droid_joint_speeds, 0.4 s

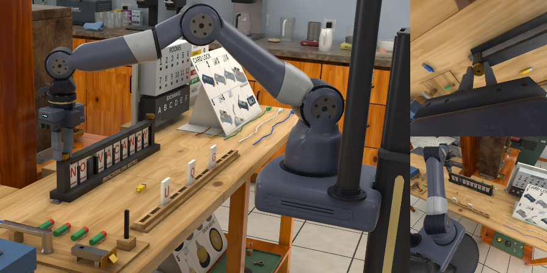R joints -30 63 39 0 77 -142, 607 323 918, 0 0 -100, -14 -99 0, 25. Torso joints 498. Base. Camera -239 1512 1389, 36 -89 -28, -92 -38 5

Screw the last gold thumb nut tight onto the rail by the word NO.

[0.00, 0.01, -0.01, -0.01, 0.00, 2.08, 1.00, 0.000, 0.000, 0.000, 0.000]
